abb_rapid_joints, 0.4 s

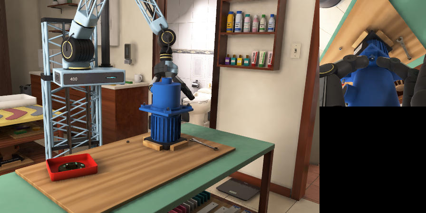R joints -21 26 15 123 -35 31 8, 551 267 996, 18 -10 -98, 56 83 2, 14, tips 0 -20 158, 30 119 162, 0 17 161, -30 121 159. Torso joints 565. Base. Camera 1687 -441 1240, -84 50 -21, 51 86 2
MoveAbsJ [-20.7,26.1,15.2,123.2,-34.6,30.7,8.4], vmax, fine, tool0;
g_MoveTo 14.0;
Set_thumb [0.0,-19.9,157.9];
Set_index [30.3,119.4,161.7];
Set_middle [0.0,17.5,160.7];
Set_ring [-30.3,121.3,159.4];
Set_torso [564.9];
Set_base [0.0,0.0,0.0];

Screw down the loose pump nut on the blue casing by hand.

MoveAbsJ [-29.0,25.8,7.9,124.1,-44.7,31.0,19.3], vmax, fine, tool0;
g_MoveTo 13.5;
Set_thumb [0.0,-20.1,158.0];
Set_index [30.3,124.4,157.7];
Set_middle [0.0,17.2,159.6];
Set_ring [-30.3,125.0,156.6];
